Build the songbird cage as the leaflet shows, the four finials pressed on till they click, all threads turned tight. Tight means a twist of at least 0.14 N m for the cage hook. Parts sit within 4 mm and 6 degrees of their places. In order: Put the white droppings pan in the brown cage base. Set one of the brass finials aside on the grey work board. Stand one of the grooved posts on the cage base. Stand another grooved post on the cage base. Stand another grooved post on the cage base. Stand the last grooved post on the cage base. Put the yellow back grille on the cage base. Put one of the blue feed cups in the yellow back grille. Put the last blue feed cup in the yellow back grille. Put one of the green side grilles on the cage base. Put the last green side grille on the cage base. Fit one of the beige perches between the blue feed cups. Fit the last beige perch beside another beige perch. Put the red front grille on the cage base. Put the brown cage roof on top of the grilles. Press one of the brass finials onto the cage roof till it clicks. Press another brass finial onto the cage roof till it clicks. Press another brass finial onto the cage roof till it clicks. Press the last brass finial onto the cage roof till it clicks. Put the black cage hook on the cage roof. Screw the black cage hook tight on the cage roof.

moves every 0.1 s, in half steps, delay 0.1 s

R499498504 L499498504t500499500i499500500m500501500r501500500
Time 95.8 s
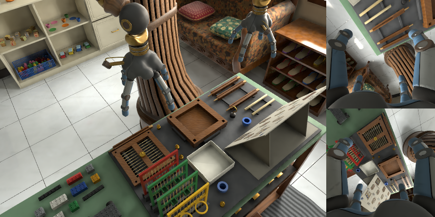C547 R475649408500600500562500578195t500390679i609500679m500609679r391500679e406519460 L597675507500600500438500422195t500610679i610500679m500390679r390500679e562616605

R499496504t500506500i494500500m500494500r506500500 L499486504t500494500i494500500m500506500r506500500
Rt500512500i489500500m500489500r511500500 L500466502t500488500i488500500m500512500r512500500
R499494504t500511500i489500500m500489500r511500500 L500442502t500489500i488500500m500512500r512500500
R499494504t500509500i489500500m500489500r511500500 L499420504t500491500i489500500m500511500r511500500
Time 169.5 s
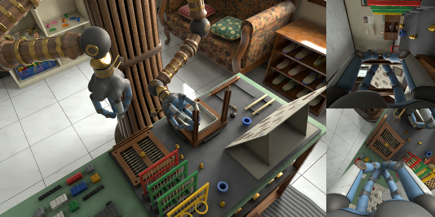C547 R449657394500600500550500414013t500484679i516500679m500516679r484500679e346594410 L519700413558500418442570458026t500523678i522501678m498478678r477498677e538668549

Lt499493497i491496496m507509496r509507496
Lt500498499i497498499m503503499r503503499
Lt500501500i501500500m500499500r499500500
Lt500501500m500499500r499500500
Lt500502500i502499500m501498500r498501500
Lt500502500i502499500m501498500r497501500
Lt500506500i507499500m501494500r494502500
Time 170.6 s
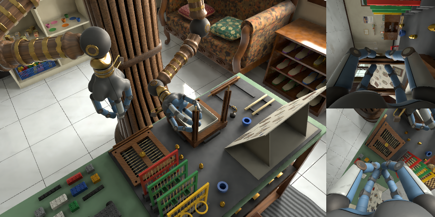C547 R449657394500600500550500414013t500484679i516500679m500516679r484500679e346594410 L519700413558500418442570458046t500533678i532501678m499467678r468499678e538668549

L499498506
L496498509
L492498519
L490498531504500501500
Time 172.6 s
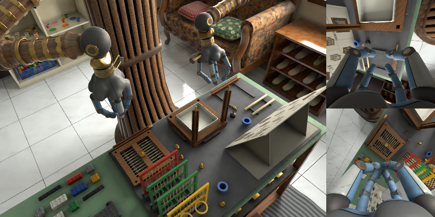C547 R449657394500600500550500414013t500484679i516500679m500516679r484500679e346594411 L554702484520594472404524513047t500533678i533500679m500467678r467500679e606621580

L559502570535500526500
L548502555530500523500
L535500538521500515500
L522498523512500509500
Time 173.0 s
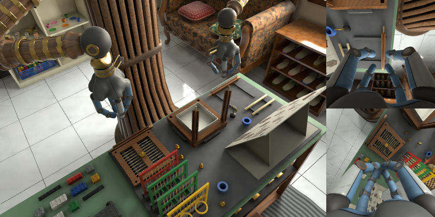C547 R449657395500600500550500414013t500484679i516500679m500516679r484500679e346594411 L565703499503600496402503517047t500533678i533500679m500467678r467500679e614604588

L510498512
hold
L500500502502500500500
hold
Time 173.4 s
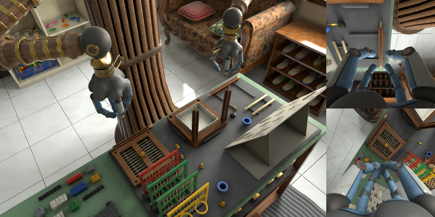C547 R449657395500600500550500414013t500484679i516500679m500516679r484500679e346594411 L567703501500600499401500517047t500533678i533500679m500467678r467500679e615601589

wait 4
L498500502
hold
hold
L500508502
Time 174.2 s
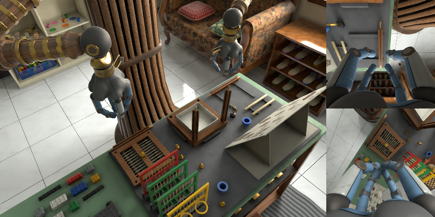C547 R449657394500600500550500414013t500484679i516500679m500516679r484500679e346594411 L567703501500600500401500517047t500533678i533500679m500467678r467500679e615602588

L500520502
L498536502e495516493
L498552502e492524490
L500568502e488532489
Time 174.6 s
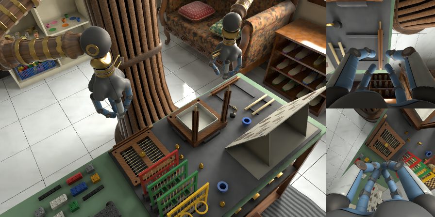C547 R449657395500600500550500414013t500484679i516500679m500516679r484500679e346594411 L567709501500600500401500517047t500533678i533500679m500467678r467500679e614604588

L500578502e484538490
L500574502e484536490
L498562502e486532491
L500544502e489524494
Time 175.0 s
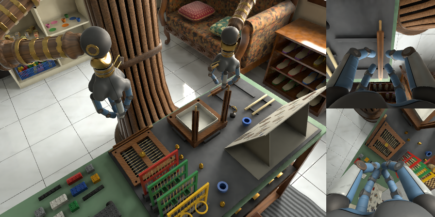C547 R449657394500600500550500414013t500484679i516500679m500516679r484500679e346594411 L567726501500600501401500517047t500533678i533500679m500467678r467500679e611611585

L498528502e493514496
L500516502e496506497
hold
L500502502
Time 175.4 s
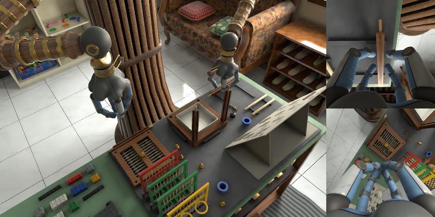C547 R449657394500600500550500414013t500484679i516500679m500516679r484500679e346594411 L567732501500600500401500517047t500533678i533500679m500467678r467500679e609615584

hold
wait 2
Lt500496500i494500499m500504500r504500500
hold
Lt500496500i495500500m500504500r505500500
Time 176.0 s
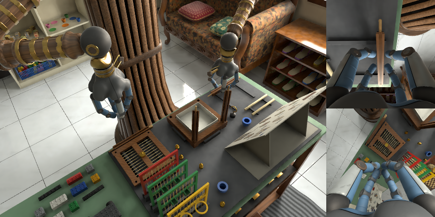C547 R449657394500600500550500414013t500484679i516500679m500516679r484500679e346594411 L567732501500600500401500517044t500531678i530500679m500468679r469500679e609615584

Lt500496500i496500500m500504500r505500500
Lt500496500i496500500m500504500r505500500
Lt500496500i495500500m500504500r505500500
Lt500496500i500501500m500505500r500501500
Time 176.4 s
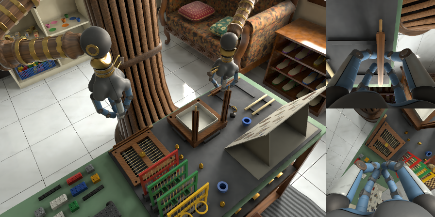C547 R449657394500600500550500414013t500484679i516500679m500516679r484500679e346594411 L567732501500600500401500517034t500526679i526499679m500473679r474500679e609615584

Lt500498499i496501498m500503498r504500498
Lt500495497i491501495m500508496r510499495
Lt500492495i485501492m499513493r515499492
L500498502t500492496i485501493
L500494502i487503493r511497494
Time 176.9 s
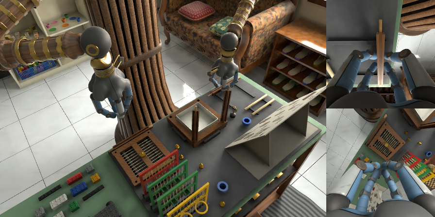C547 R449657394500600500550500414013t500484679i516500679m500516679r484500679e346594411 L567732501500600500401500517029t500524678i524498678m501476678r477501678e609615584

L498488500i489505494m497509495
L496478499497500504500r510495495
L493468496494500509500t500493496i490507495m496509495r510494495
L488460491489500514500
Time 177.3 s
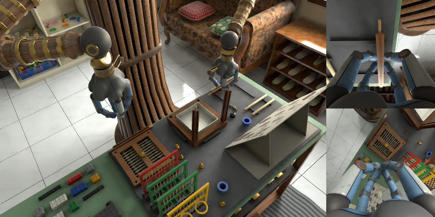C547 R449657394500600500550500414013t500484679i516500679m500516679r484500679e346594411 L566729501499600499401499517027t500524677i522497677m502477677r478503677e610614585

L478456487483500521500
L469454481479500530500
L468456479476500536500i489508495m495509496r510493496e499472545
L466456477474500537500e497472544
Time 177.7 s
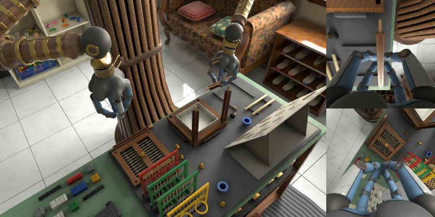C547 R449657395500600500550500414013t500484679i516500679m500516679r484500679e346594411 L561720497483598488403485518027t500524677i522497677m502477677r478502677e610609594

L466460477471500539500i489509495m494509496r510492495e493478542
L468464479471500541500
L471466482471500541500
L475470483471498539500i489510494
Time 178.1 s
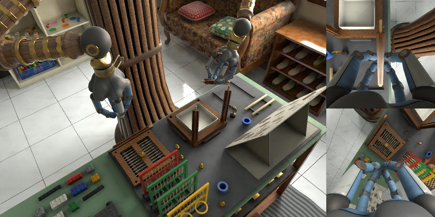C547 R449657395500600500550500414013t500484679i516500679m500516679r484500679e346594411 L553710491456585470411462524027t500524677i522498678m502477677r478502677e608605603

L475474483471498539500
L475474481471500541500
L473472480471500541500m493510495r510491495
L470472479471500539500
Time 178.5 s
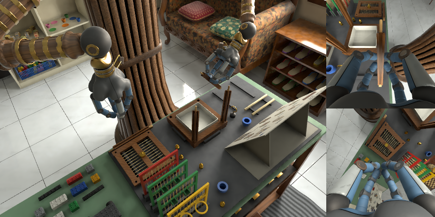C547 R449657395500600500550500414013t500484679i516500679m500516679r484500679e346594411 L547703486435560454425443533027t500524677i522498677m502477677r478502677e598614612

L466472477471500539500e431580498
L463470474471500539500e451564482
L465472474474500535500m492510495e452560474
L470480477477500532500e448562473
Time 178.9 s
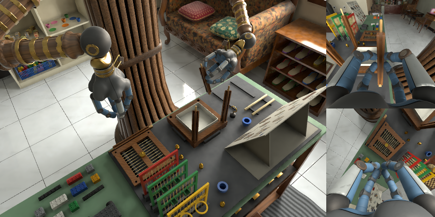C547 R449657395500600500550500414013t500484679i516500679m500516679r484500679e346594410 L539696481422527444443432547027t500524677i522498677m502477677r478501677e583630613

L475488485482500527500
L482496490486500519500
L489500494492500511500
L494504499t501492496m491510495
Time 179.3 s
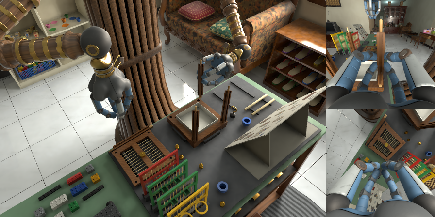C547 R449657394500600500550500414013t500484679i516500679m500516679r484500679e346594410 L534692476419502442457429557027t500524677i522498677m502477677r478501677e573642608

L498504502500500502500
hold
L500500502
hold
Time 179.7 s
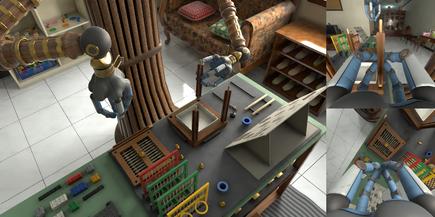C547 R449657394500600500550500414013t500484679i516500679m500516679r484500679e346594410 L533692476419500442459429558027t500524677i522498677m501477677r478501678e571643607

hold
L498500500500502498500
L498504500
L498506500500502498500
L498504500501500496500
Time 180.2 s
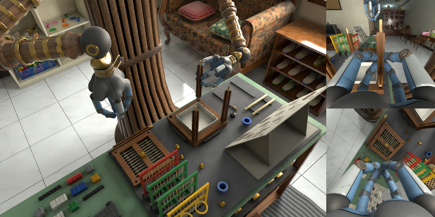C547 R449657394500600500550500414013t500484679i516500679m500516679r484500679e346594410 L533693475418500442459429558027t500524677i522498677m501477677r478501678e572643606

hold
hold
L497500504
L497502505
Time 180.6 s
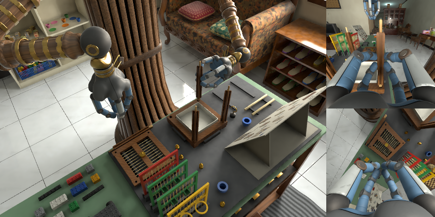C547 R449657394500600500550500414013t500484679i516500679m500516679r484500679e346594410 L533694475418502443458430557027t500524677i522498677m501477677r478501678e572643606

L499504504
L500506502
L500508502
L500512502
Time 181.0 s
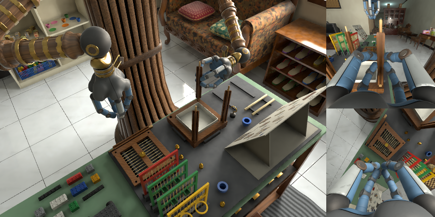C547 R449657394500600500550500414013t500484679i516500679m500516679r484500679e346594410 L533695475418502442458430557027t500524677i522498677m501477677r478501678e572644605

L500516502
L500518502
L500516502
L500512502t501493496
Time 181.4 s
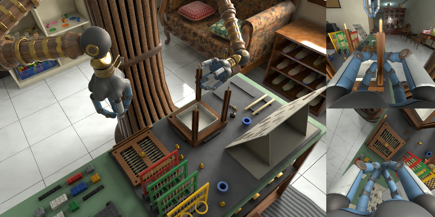C547 R449657394500600500550500414013t500484679i516500679m500516679r484500679e346594410 L533699475418502442458430557027t500524677i522498677m501477677r478501678e571645604

hold
Lt501492496m491510495
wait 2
Rt500487498i501500500m500501500r499500500
Rt500485499
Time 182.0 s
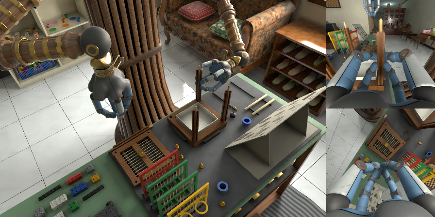C547 R449657394500600500550500414013t500484679i516500679m500516679r484500679e346594410 L533700475418502442458430557027t500524677i522498677m501477677r478502678e570645603

Rt500477504
Rt500470506 Lt501492496
Rt500469504 Lt501492496
Rt500472501 Lt501492496
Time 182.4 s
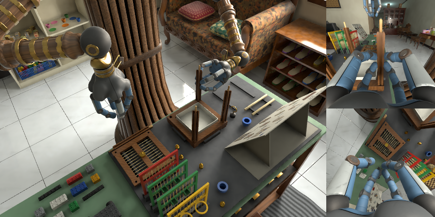C547 R449657394500600500550500414039t500458682i517500679m500517679r483500679e346594410 L533700475418502442458430557027t500524677i522498677m501477677r478502678e571645603

Rt500473498 Lt501492496
Rt500473496 Lt501492496
Rt500480496 Lt501492496m491509495
Lt501492496
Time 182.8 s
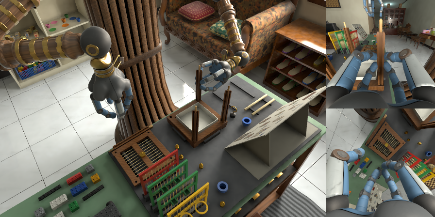C547 R449657394500600500550500414076t500421681i517500679m500517679r483500679e346594410 L533700475418502443458430557027t500524677i522498677m501477677r478502678e571645603

Lt501492496
Lt501492496
Lt501494497i491507496m496507497r508496496
R499502504500496500500 Lt500498499i497502499m498502499r503498499
R496504507500490500500 Lt500501500i501500500m500499500r499500500
